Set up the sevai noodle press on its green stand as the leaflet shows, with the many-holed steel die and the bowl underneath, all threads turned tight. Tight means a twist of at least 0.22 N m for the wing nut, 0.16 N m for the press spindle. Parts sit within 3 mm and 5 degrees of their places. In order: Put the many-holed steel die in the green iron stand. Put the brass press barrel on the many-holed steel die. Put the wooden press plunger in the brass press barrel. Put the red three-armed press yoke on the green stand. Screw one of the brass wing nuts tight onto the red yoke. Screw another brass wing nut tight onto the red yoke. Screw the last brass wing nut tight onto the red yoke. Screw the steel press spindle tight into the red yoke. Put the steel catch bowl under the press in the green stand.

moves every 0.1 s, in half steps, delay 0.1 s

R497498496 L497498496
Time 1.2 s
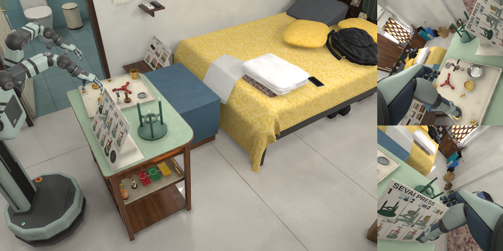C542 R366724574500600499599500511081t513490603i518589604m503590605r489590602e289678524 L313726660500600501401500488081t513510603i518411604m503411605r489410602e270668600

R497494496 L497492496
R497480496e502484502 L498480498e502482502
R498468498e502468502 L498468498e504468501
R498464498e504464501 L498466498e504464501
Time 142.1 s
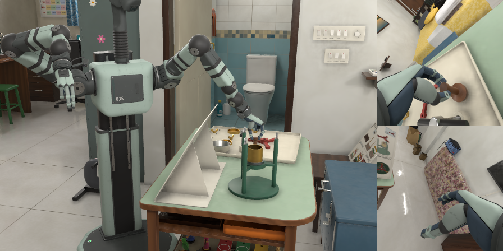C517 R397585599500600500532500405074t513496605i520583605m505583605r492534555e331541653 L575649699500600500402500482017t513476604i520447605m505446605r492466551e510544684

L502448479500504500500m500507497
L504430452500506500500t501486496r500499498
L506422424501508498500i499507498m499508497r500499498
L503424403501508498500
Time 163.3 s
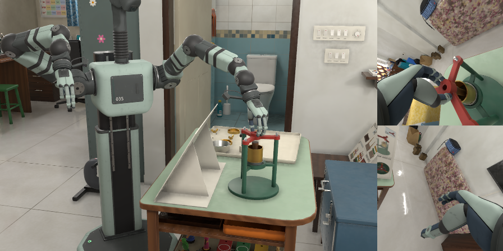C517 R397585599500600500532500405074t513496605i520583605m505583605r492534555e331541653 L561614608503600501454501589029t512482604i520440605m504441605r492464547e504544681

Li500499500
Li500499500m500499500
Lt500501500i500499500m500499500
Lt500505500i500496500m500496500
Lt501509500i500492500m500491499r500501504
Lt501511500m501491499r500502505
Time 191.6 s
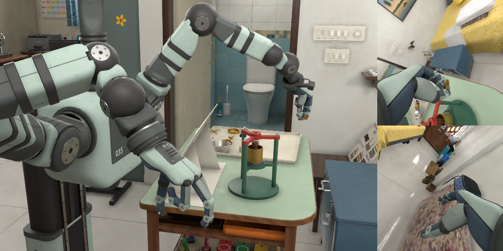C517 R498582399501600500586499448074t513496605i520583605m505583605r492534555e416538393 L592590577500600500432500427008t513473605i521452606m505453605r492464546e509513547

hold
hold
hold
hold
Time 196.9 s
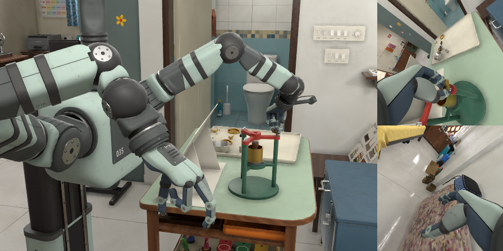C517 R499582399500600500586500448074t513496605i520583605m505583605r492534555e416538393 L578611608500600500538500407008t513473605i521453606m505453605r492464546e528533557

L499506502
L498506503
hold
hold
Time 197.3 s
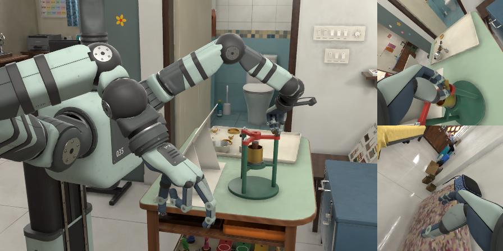C517 R499582399501600500586500448074t513496605i520583605m505583605r492534555e416538393 L578613608500600500538500407008t513474605i521453605m505453605r492464546e529534557

Li497510496m500505498
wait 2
Lt500491498i498506498m500502499
Lt500499500i500501500m500501500
Lt500501500i500499500m500499500
L497502501
L497500501i500499500m500499500
L494498501t500500499i500499500m500498500
L491494503t500504500i500495500m500495500
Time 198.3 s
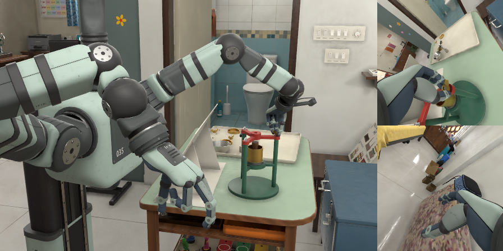C517 R499582399500600500586500448074t513496605i520583605m505583605r492534555e416538393 L578613608500600500538500408012t512476605i521451606m506451605r492464546e529534558

L487494505t500507499i501489499m500490500r500501504
L480492508t500511499i499487499m500488500
L472492512t500510500i499488500m500488500r500501504
L469494517t500510500i499489500m500489500r500501505
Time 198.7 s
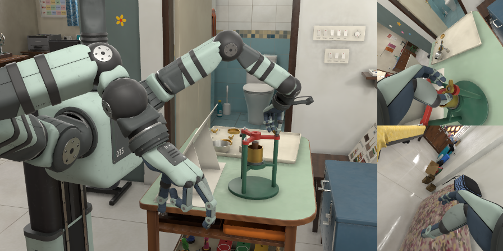C517 R499582399500600500586500448074t513496605i520583605m505583605r492534555e416538393 L575612609500600500538500408032t512485604i521440605m506441605r492465550e527532558

L471496524t500509500i500490500m500490500
L480498537r500501504
L488500545t499502500
L506500545t499498500
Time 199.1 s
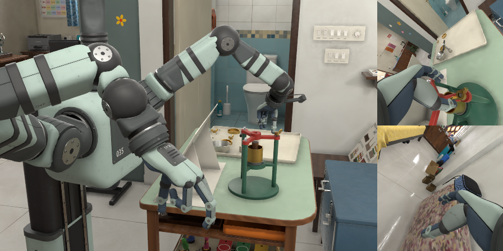C517 R499582399500600500586500448074t513496605i520583605m505583605r492534555e416538393 L571611614500600500538500408056t513498604i520429605m506429605r492466555e525528562

L521500536
L533500523t501495500
L540500505t503495501
L539500485t505496501
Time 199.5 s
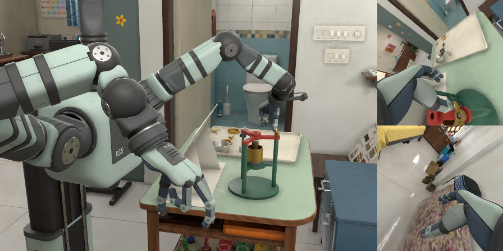C517 R498582399501600500586499448074t513496605i520583605m505583605r492534555e416538393 L575611621500600500538500408054t509496604i520428605m506429605r492466556e528533564

L532500471
L514500461t505501500
L498500457t504503500
L480500462
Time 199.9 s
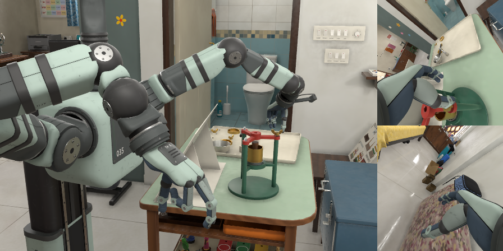C517 R499582399500600500586500448074t513496605i520583605m505583605r492534555e416538393 L581612615500600500538500407049t515490605i520428605m506429605r492466556e530537561

L466498472t499504500
L457498488t497504500
L454498503t496504500
L462500520t495503500
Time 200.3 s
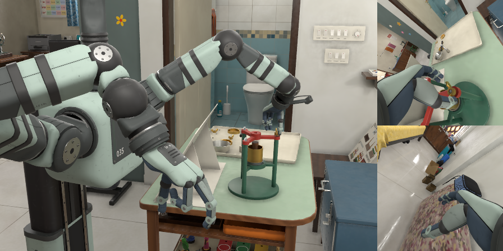C517 R499582399500600500586500448074t513496605i520583605m505583605r492534555e416538393 L575612610500600500538500408053t517495605i520428605m506429605r492466556e527531559

L472500534t494501500
L488500543t495498500
L504500544t496496500
L521500536t498494500
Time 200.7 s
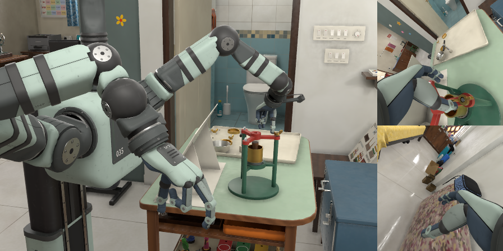C517 R498582399501600500586500448074t513496605i520583605m505583605r492534555e416538393 L570612616500600500538500408059t511500604i520428605m506429605r492466556e525529563

L532500524t500493500
L539500507
L540500491t504495500
L531500475t506497500
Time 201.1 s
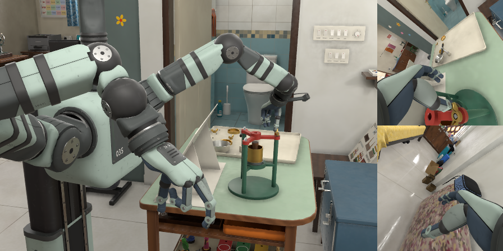C517 R498582399501600500586499448074t513496605i520583605m505583605r492534555e416538393 L577612620500600500538500407052t507493604i520428605m506429605r492466556e529534564

L520500463t507500500
L502500458t506503500
L485500458t504505500
L468498469t501506500
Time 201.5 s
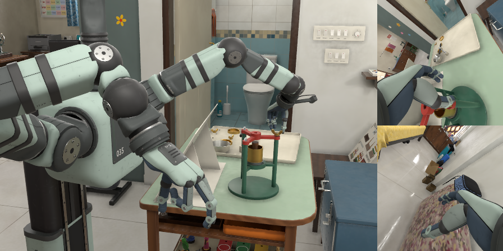C517 R499582399500600500586500448074t513496605i520583605m505583605r492534555e416538393 L580612613500600500538500408048t515489604i520428605m506429605r492466556e530537561

L458498483t499506500
L456498501t497505501
L458498515t495503500
L469500532
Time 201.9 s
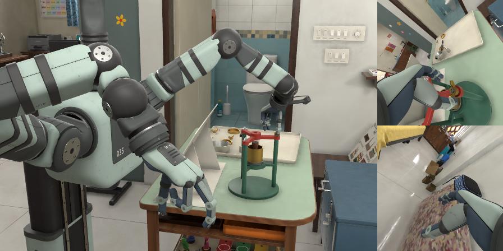C517 R499582399500600500586500448074t513496605i520583605m505583605r492534555e416538393 L573612611500600500538500408056t517497604i520428605m506429605r492466556e526530560

L482500541t494498500
L502500543
L517500538t497495501
L531500526t499493501
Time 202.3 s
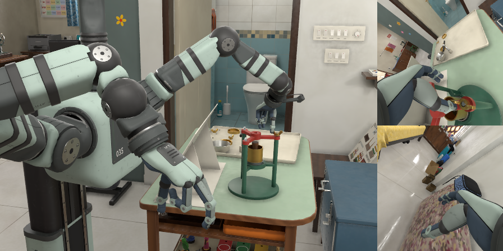C517 R498582399501600500586500448074t513496605i520583605m505583605r492534555e416538393 L571612618500600500538500408059t510500604i520428605m506429605r492466556e525529564

L539500514t502493501
L539500495t504494500
L534500479t506496500
L522500464t507499500
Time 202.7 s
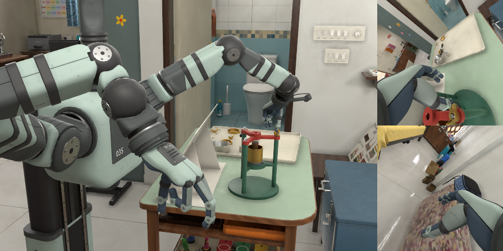C517 R499582399501600500586499448074t513496605i520583605m505583605r492534555e416538393 L578612620500600500538500408050t508491604i520428605m506429605r492466556e529536564

L507500458t506502500
L489500459t505505500
L473500465t503506500
L461498478t500507500
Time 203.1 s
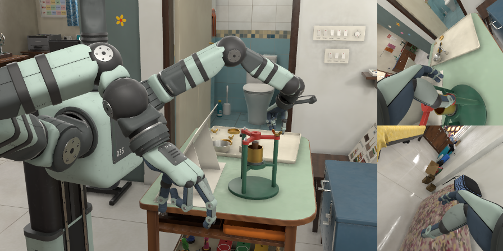C517 R499582399500600500586500448074t513496605i520583605m505583605r492534555e416538393 L579612612500600500538500407049t516490604i520428605m506429605r492466556e530536560

L455498496
L458498515t496504500
L465498530t495502500e489486509
L480500540t494500500e498498511
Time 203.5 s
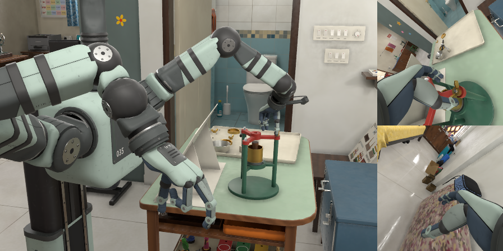C517 R499582399500600500586500448074t513496605i520583605m505583605r492534555e416538393 L572612612500600500538500408057t517498604i520428605m506429605r492466556e526529561

L496500541t494497500e507510515
L515500539t495495500
L528500534t498493500
L536500518t501493501
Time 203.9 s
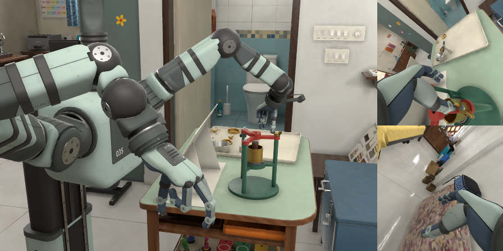C517 R498582399501600500586500448074t513496605i520583605m505583605r492534555e416538393 L572612619499600500538500408058t508499604i520428605m506429605r492466556e526530564

L542500499t504493501
L537500482t505495501
L527500468t506498500
L511500459t506501500
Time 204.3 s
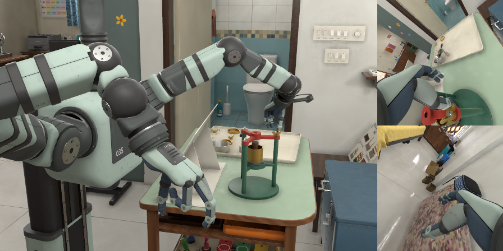C517 R499582399501600500586500448074t513496605i520583605m505583605r492534555e416538393 L579612619500600500538500408048t509490604i520428605m506429605r492466556e530537563

L495500458t505504500
L479498466t503506500
L470498477t501507500
L468498490t499506500
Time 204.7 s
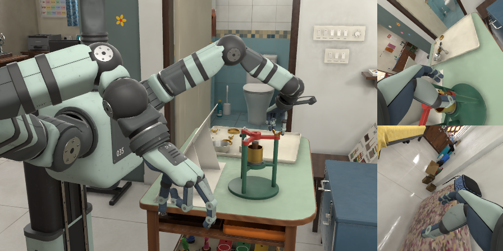C517 R499582399500600500586500448074t513496605i520583605m505583605r492534555e416538393 L579613611500600500538500407050t517491605i520428605m506429605r492466556e529535559

L472498498t497505500
Lt496504500
Lt495502500
Lt494500500
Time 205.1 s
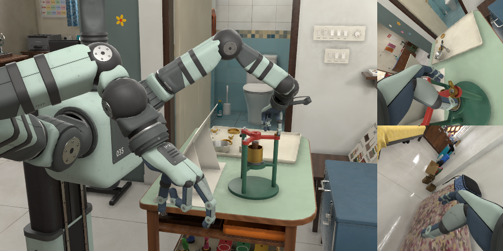C517 R499582399501600500586500448074t513496605i520583605m505583605r492534555e416538393 L575612610500600500538500408056t516497605i520428605m506429605r492466556e527531560

hold
Lt498500500i500503500m500502500
L499500497i500506500m500505500
L503500492i500509500m500509500
L506498492t500499500i500510500m500510500
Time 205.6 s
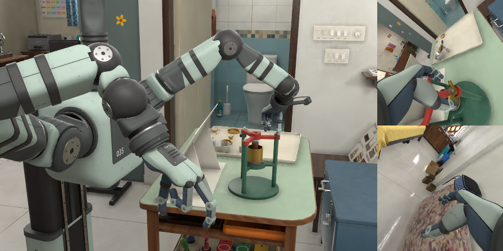C517 R499582399500600500586500448074t513496605i520583605m505583605r492534555e416538393 L575613610500600500538500408055t513499605i520431605m506431605r492466556e527531560

L506498495i500511500m500511500
L507500497t501494500i499500500m500501499
L507500497t500499500i499500500m500501500
L505500496t500496500i500502500m500502500
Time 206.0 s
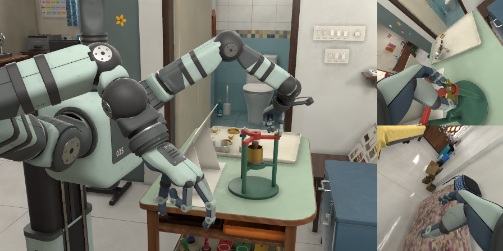C517 R499582399501600500586500448074t513496605i520583605m505583605r492534555e416538393 L576613609500600500538500408042t512497605i520442605m506442605r492466556e528532559

L502498497t500495500
L502498497t500491500i500504500
L499498497501502498500t500489500
L498500499501516498500t500489500m500501500
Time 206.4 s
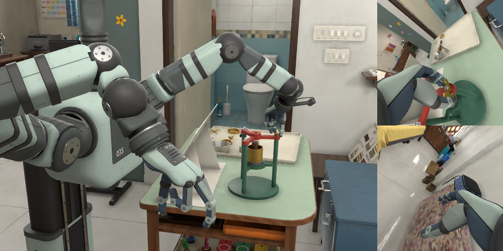C517 R499582399500600500586500448074t513496605i520583605m505583605r492534555e416538393 L578613608500600500538500408034t513491605i520444605m506444605r492466556e528533558

L497500501500532500500t500497500
L497498501500552500500t500496499i500503499m500503499r500500499
L498498503500570500500t501493498i500506499m499505498r500500497
L498498503498586499500t500496499i500504499m500503499
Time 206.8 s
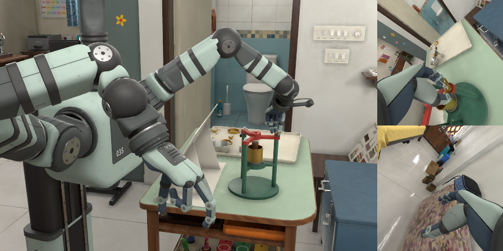C517 R499582399500600500586500448074t513496605i520583605m505583605r492534555e416538393 L578613608500600500518500402025t513482605i520444605m506445605r492466555e525528558

L498498503498596499500t500495499i499506499m500504499
L499498502499602497500t499498500m500502500r500500498
L501498503499602497500t499498500m500502500r500500498
L502498501500602500500t498497499i500505499m500502500r500500498
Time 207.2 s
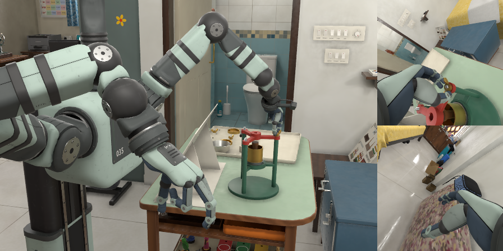C517 R499582399500600500586500448074t513496605i520583605m505583605r492534555e416538393 L578613608500600500453500412017t514478604i519447605m505450604r492466552e515518565

L502498501500600500500t499496499r500500498
L500496500499594497500t498497499r500500498
L501496498499584497500t498500501i500504500m500500501r500499499e484510555
L501496498501568498500t497500500e502516528
